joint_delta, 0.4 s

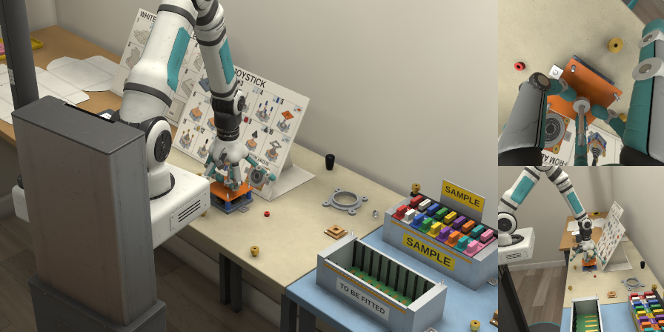R joints -12 38 121 -1 22 -48, 482 90 855, -1 -1 -100, 50 87 -1, 32, tips 0 -24 132, 112 -36 130, 14 19 132, -14 19 132, -113 -37 129. Torso joints 746. Base. Camera -980 -1042 2034, 69 50 -52, 59 -81 0

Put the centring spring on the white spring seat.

R500443513501543499496t500504499i499500501m498499499r502498499l501500501 B500500500
